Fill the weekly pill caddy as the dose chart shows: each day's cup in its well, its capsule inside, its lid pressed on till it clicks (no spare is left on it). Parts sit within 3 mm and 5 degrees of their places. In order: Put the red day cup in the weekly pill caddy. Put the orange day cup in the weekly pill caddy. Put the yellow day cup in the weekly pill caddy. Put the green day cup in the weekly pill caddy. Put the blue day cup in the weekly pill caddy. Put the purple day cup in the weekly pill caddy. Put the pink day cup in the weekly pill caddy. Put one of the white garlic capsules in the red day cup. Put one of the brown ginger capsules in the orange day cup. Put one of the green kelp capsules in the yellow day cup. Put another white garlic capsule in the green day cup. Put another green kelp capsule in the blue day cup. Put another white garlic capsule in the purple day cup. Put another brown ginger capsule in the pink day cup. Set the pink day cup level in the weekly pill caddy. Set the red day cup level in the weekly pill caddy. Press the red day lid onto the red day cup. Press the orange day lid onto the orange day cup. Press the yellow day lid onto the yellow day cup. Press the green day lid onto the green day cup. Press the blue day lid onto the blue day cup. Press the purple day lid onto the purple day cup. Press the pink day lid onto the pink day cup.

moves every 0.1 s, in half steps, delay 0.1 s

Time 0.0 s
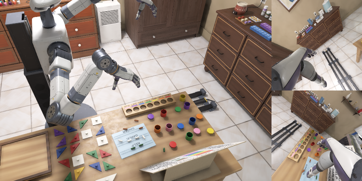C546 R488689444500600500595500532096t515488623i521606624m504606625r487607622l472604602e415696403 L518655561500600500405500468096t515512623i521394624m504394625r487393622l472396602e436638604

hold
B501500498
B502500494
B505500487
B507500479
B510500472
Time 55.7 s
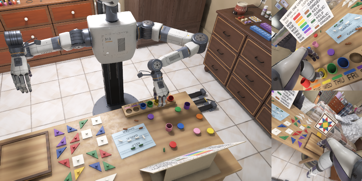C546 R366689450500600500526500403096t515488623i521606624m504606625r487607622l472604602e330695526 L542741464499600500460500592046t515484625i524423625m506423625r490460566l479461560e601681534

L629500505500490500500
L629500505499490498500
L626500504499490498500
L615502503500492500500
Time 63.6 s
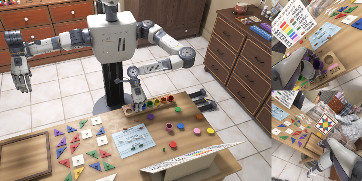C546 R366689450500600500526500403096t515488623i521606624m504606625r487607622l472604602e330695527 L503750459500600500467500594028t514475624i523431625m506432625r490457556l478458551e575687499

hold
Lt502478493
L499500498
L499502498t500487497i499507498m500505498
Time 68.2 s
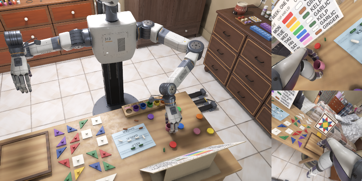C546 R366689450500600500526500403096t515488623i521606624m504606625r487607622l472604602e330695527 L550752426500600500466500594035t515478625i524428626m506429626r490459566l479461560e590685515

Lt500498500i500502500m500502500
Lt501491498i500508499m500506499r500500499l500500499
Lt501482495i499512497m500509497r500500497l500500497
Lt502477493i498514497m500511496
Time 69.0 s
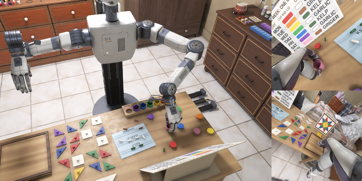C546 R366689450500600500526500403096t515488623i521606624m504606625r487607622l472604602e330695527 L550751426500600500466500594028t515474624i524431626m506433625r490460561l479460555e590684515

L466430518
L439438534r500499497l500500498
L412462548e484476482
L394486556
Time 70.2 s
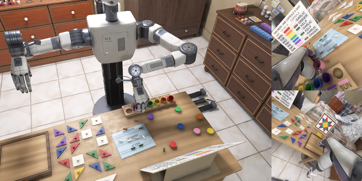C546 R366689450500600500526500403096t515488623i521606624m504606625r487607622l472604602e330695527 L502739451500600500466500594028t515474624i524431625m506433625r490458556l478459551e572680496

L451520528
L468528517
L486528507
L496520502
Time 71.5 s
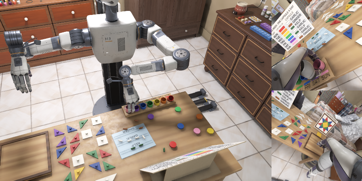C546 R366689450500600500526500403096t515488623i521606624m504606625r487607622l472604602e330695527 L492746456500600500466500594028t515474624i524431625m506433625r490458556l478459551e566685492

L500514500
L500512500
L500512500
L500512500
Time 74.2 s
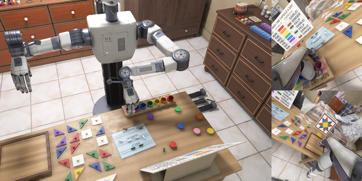C546 R366689450500600500526500403096t515488623i521606624m504606625r487607622l472604602e330695527 L492746456500600500466500594031t516473623i523425625m506428624r490459564l479460557e566684492

L500464500i501498500r500500502l500500502
Lr500500502l500500502
Li500498500l500500501
hold
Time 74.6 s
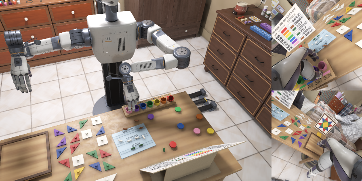C546 R366689450500600500526500403096t515488623i521606624m504606625r487607622l472604602e330695527 L492741456500600500466500594045t515483625i523423625m506423625r490460566l478461559e566682492

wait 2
Lt500506501i499493502m500508496
Lt500515501i496483502m499522483
Lt501523499i495478499m499530465
Lt501522497i494481496m500523460
Li495489497m501509470
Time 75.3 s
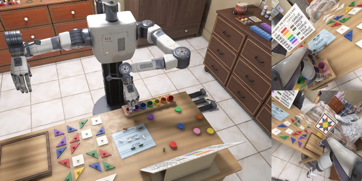C546 R366689450500600500526500403096t515488623i521606624m504606625r487607622l472604602e330695527 L492741456500600500466500594060t515502625i519402626m505452597r490460566l478461559e566682492

Lm501502485
hold
Lm500500498
L503500492t500486502i500509502m500500499
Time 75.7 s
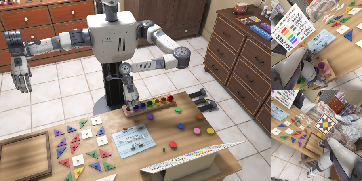C546 R366689450500600500526500403096t515488623i521606624m504606625r487607622l472604602e330695527 L492741456500600500466500594071t515512623i515394624m506456575r490460566l478461559e566682492

L508502473t500483500i500511502
L518506448500498500500t500485497i500513500
L525510423500496500500t500490491i500511494
L532512406500494500500t500489484i500511488
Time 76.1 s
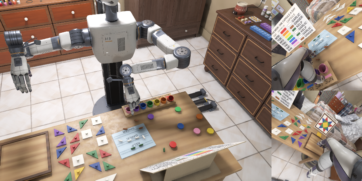C546 R366689450500600500526500403096t515488623i521606624m504606625r487607622l472604602e330695527 L495742449500600500466500594046t516494622i515409625m506456575r490460566l478461559e567682493

L537512395498494501500t501490486i501511483
L538512392498494501500t500489491i501510488
L535512396498494501500t500490497i501510494
L531514405t501488499i501510499
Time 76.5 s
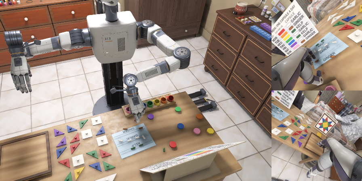C546 R366689450500600500526500403096t515488623i521606624m504606625r487607622l472604602e330695527 L502744430500600500462500593025t516480607i516424608m506456575r490460566l478461559e565683492

L525518419497496499500i501511500
L520526435497496499500i501505500
L514534459i501505500
L508536477t499505500i500502499
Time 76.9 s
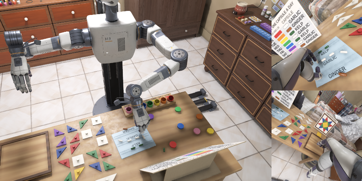C546 R366689450500600500526500403096t515488623i521606624m504606625r487607622l472604602e330695527 L507748415500600500460500591009t517470606i518435608m506456574r490460566l478461559e561685490

L503530492500498500500t500498498i501509497m500500498r500500498l501500499
L501520497t500498500i500501500m500500499r500500501l501500500
Lm500500501r500500501
L500504500t501495499i501504499m500500499r500500499l500500499
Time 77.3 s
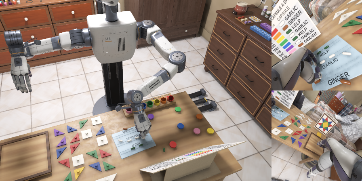C546 R366689450500600500526500403096t515488623i521606624m504606625r487607622l472604602e330695527 L508753414500600500459500591006t517469606i518439607m506457573r490460566l479461559e560688489

Lt500500501i499499501m500500501r500499500l500500501
Lt500501501i499498501r500500501l500500501
Lt500502501r500500501l500500501
hold
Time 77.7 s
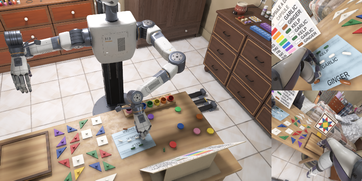C546 R366689450500600500526500403096t515488623i521606624m504606625r487607622l472604602e330695527 L508754414500600500459500591006t517468607i518438608m506457574r490460566l479461560e560688489

L499500498t500497500i500502500
L493508490500502500500t500496499i500503499m500500499r500500499l500500499
L487520480t500498500i500502500m500500499r500500499
L485530481500504500500t501496498i501504498
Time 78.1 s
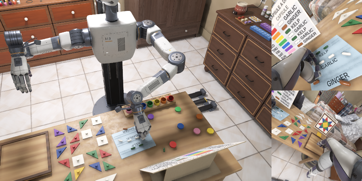C546 R366689450500600500526500403096t515488623i521606624m504606625r487607622l472604602e330695527 L506755412500600500459500591002t518466606i518440608m506457574r490460566l478461559e558689489

L491530487t500501500i500501500m500500501r500500501l501500500
L497522495t500498499i500503499m500499500r500500499
Lt500502501i500499501m500500501r500500501
Lt500502502
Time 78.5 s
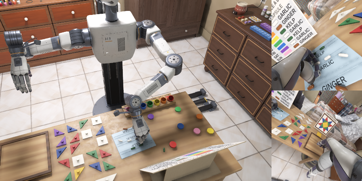C546 R366689450500600500526500403096t515488623i521606624m504606625r487607622l472604602e330695527 L505759410500600500461500592000t518464605i518442607m506456574r490460566l479461559e556691488

Li500498501
L500506500500500500500
hold
Lt500503503
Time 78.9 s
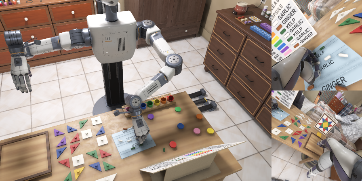C546 R366689450500600500526500403096t515488623i521606624m504606625r487607622l472604602e330695527 L505759410500600500461500592001t517465605i518440608m506457575r490460566l479461559e556691488

L503506501
L503504501
Lt500503503
Lt500503503
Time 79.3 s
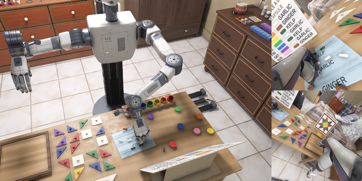C546 R366689450500600500526500403096t515488623i521606624m504606625r487607622l472604602e330695527 L505758410500600500461500592002t517465606i518440608m506457575r490460566l479461559e556690488

hold
hold
Lt500504503
hold
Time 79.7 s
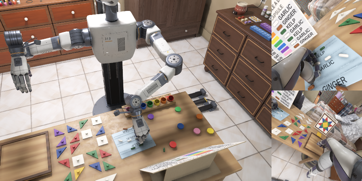C546 R366689450500600500526500403096t515488623i521606624m504606625r487607622l472604602e330695527 L505758410500600500461500592002t518465606i518440608m506457575r490460566l479461559e556690488

L501506502t500497501i500505500
hold
Lt500497500i501505500
Lt500501499i500501498m500500499r500500499
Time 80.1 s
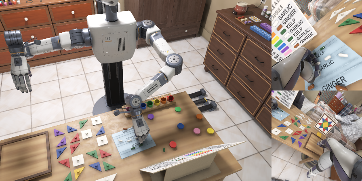C546 R366689450500600500526500403096t515488623i521606624m504606625r487607622l472604602e330695527 L505758410500600500461500592000t517464607i518443609m506457574r490460566l479461559e556690488

Lt500499499i500503498m500500497r500500497l500500498
Li500502498
L501496502i500503499m500500497r500500497l500500497
L501482502m500500497r500500497
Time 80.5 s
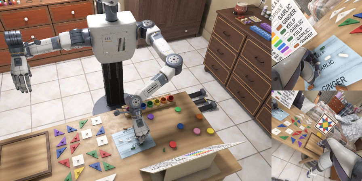C546 R366689450500600500526500403096t515488623i521606624m504606625r487607622l472604602e330695527 L505758410500600500461500592000t518464606i518443608m506457571r490460563l479461557e556690488

L505460504
L512438514t500497499m500500497r500499498l500499498
L525434530500502500500
L541450548
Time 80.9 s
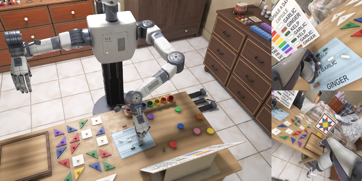C546 R366689450500600500526500403096t515488623i521606624m504606625r487607622l472604602e330695527 L507749413500600500461500592000t517464606i518444608m506457568r490459561l479460554e560685489

L553474562500502500500
L560492570500502500500
L559498573
L559500573502502499500
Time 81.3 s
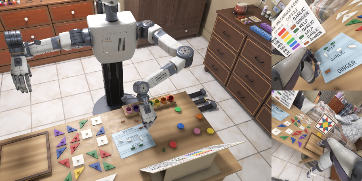C546 R366689450500600500526500403096t515488623i521606624m504606625r487607622l472604602e330695527 L518745425500600499462501593000t517464606i518443608m506457567r490459560l479460554e575682498

L558500571502502499500
L560500572
L559502573501502502500
L559502573
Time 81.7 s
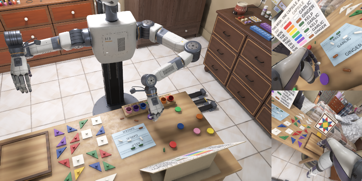C546 R366689450500600500526500403096t515488623i521606624m504606625r487607622l472604602e330695527 L528745439500600499463501593000t517464606i518443608m506457567r490459560l479460554e587681510

L559502573502502499500
L560500570502502499500
L560500570
L560500572500502500500
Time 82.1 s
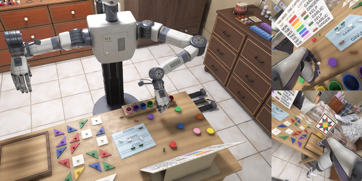C546 R366689450500600500526500403096t515488623i521606624m504606625r487607622l472604602e330695527 L539745453500600499464501593000t517464606i518444608m506457567r490459560l479460554e597681526

L559500573500502500500
L559502573
L557502570500502500500
L556504568502502499500
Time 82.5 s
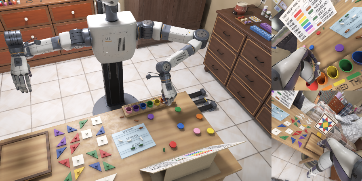C546 R366689450500600500526500403096t515488623i521606624m504606625r487607622l472604602e330695527 L550746467500600499465501594000t517464606i518443608m506457567r490459560l479460554e604681545

L547508559
L539514548
L526520532501502502500
L516522517
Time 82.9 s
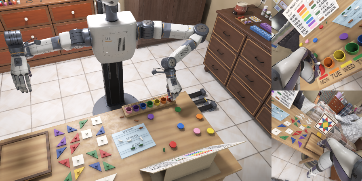C546 R366689450500600500526500403096t515488623i521606624m504606625r487607622l472604602e330695527 L558747477500600499466501594000t518462604i518443608m506457567r490459560l479460554e606681559

L507524510t500500501i501504498m500499500r500499499
L505524506
L505522504
hold
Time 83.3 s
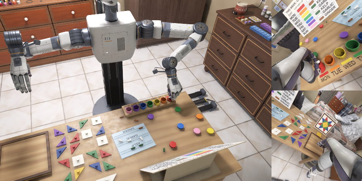C546 R366689450500600500526500403096t515488623i521606624m504606625r487607622l472604602e330695527 L558748477500600499467501594000t519461602i518441609m506456567r490458560l479460554e607681561

hold
hold
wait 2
L502502499500500500500
hold
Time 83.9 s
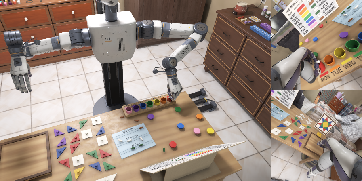C546 R366689450500600500526500403096t515488623i521606624m504606625r487607622l472604602e330695527 L558747477500600499467500594000t519461602i518441609m506456567r490458560l479460554e607681561

hold
hold
hold
L500500500
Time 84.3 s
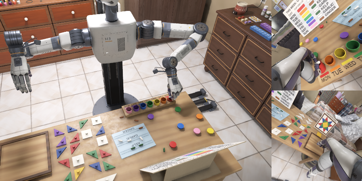C546 R366689450500600500526500403096t515488623i521606624m504606625r487607622l472604602e330695527 L558747477500600499467501594000t519462604i519442609m506456567r490458560l479460554e607681561

hold
Lt499499500i500504498
hold
L500500500
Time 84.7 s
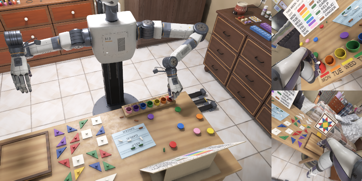C546 R366689450500600500526500403096t515488623i521606624m504606625r487607622l472604602e330695527 L558747477500600499467501594000t518463605i518442608m507456567r490458560l479460554e607681561

hold
Li501503499
hold
Li500502499
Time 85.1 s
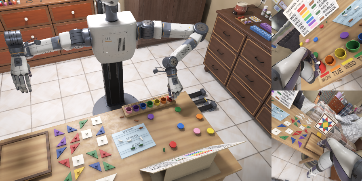C546 R366689450500600500526500403096t515488623i521606624m504606625r487607622l472604602e330695527 L558747477500600499467501594000t518463605i519442609m507456567r490458560l479460554e607681561

L501510502t500499500i500501500
L501522506t500501500i499500500
L502526508502500499500t500503501i500498500
Lt500506502i500497499
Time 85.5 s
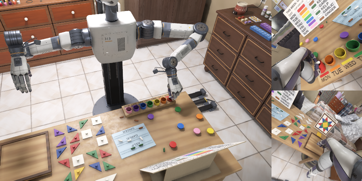C546 R366689450500600500526500403096t515488623i521606624m504606625r487607622l472604602e330695527 L558748478500600499467501594000t518461601i518440610m507456567r490458560l479460554e607682561

hold
Li500499499
Lt500508507
Lt500509508
